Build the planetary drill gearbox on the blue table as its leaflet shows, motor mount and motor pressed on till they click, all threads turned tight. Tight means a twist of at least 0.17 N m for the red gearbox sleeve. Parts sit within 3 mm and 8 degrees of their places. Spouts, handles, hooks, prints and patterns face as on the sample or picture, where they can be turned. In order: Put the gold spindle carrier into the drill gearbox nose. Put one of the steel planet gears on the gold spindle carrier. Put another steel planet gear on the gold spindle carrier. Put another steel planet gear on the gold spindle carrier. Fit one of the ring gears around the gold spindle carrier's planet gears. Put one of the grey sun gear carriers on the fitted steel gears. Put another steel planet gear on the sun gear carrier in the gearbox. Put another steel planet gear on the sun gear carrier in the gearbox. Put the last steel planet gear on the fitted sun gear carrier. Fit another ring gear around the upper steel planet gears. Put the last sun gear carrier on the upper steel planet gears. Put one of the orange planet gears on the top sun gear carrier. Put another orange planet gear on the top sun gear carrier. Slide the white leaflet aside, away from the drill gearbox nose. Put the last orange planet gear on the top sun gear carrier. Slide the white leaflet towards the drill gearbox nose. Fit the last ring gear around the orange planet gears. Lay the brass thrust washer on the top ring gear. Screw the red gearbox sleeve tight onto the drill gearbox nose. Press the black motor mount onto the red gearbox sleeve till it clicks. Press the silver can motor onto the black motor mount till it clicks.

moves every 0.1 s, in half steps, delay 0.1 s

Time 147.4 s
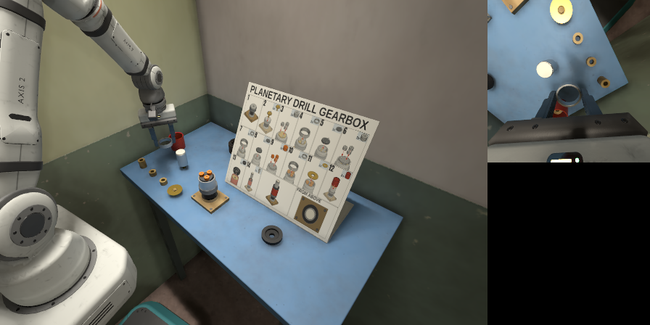C539 R433625434500600501404500472048e415498373

R570478418498494499500
R570478418498492499500
R570478418498492499500
R570478418498494499500
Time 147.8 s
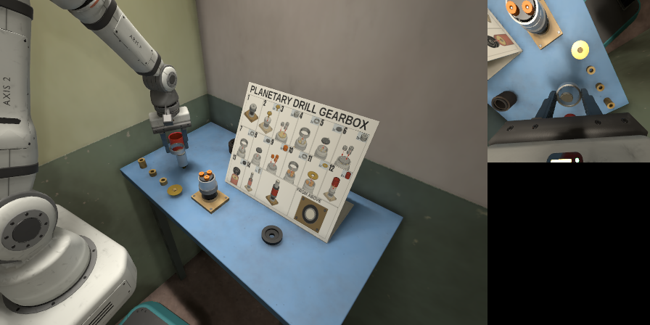C539 R447620416499600500405500468048e420492361

R570478418498494499500
R566480421498494499500
R563480426500494500500
R554484437500494500500
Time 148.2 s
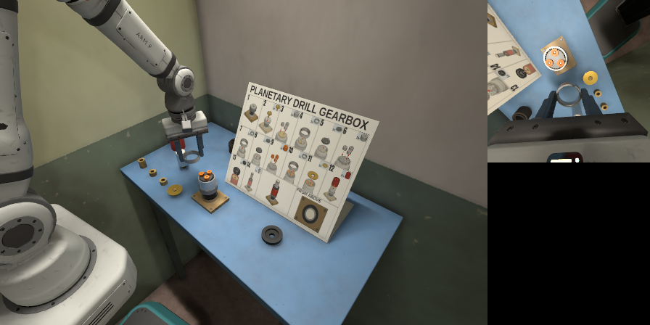C539 R460616401499600500407499464048e423488349

R543488451499494497500
R526500472499494497500
R514510485
R506514494
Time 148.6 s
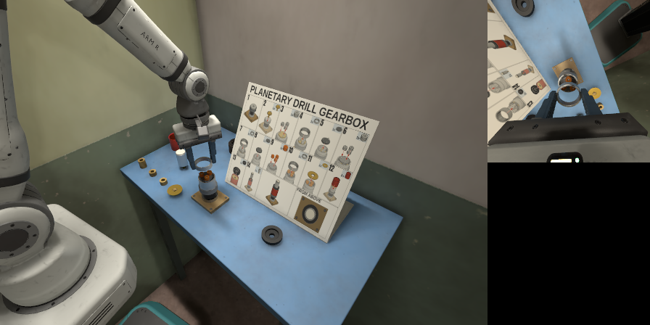C539 R470613388500600500409500459048e425487343

R501512498
R500510500
R500508500
R500506500
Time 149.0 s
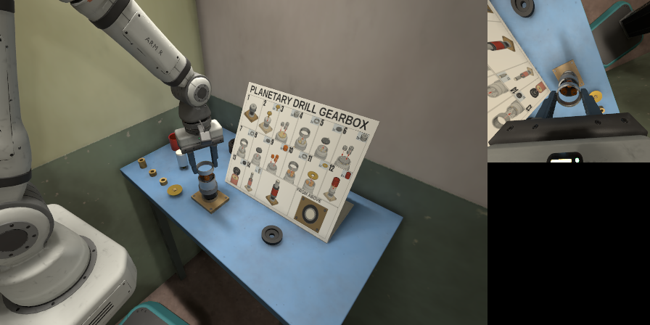C539 R471616387500600500409500459048e426487345

hold
hold
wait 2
R499504502
R499510502
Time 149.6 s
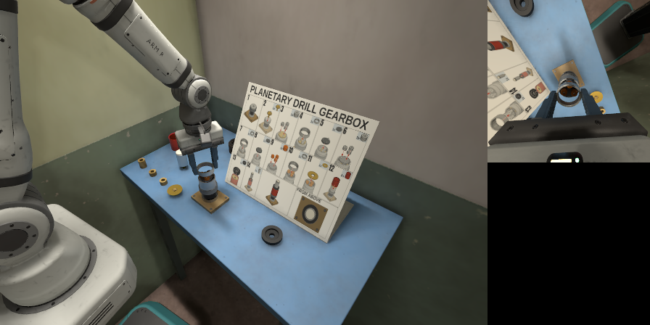C539 R471617387500600500409500459048e427488345

R498516499
R498516499
R500514500
R502512501
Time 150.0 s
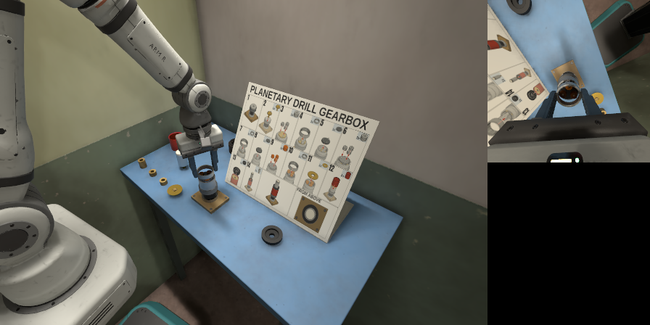C539 R471620387500600500409500459048e428489347

R500510500
R500508500
hold
hold
